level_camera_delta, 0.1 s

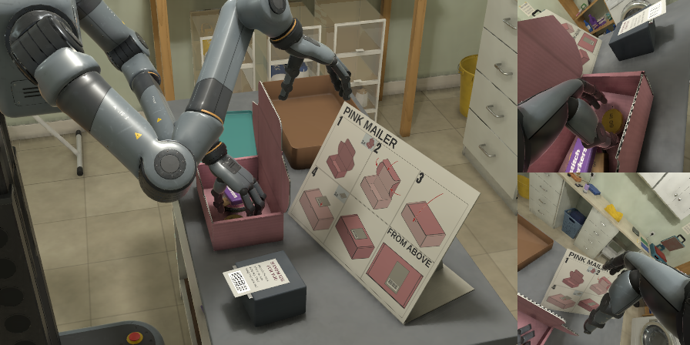R 101 670 1281, 0 100 -1, 97 1 23, 96, tips 17 -13 122, 29 106 123, 6 107 125, -18 107 121. L -64 1005 1320, 0 100 -1, -89 1 46, 62, tips 16 -7 123, 27 -86 125, 6 -85 124, -16 -86 121. Base. Camera 1044, -1 56 83, 100 1 0

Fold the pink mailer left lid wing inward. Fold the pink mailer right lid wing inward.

R500500500t500500500 L499459500500499500501t500500500i500500500m500500500r500500500 B500500500
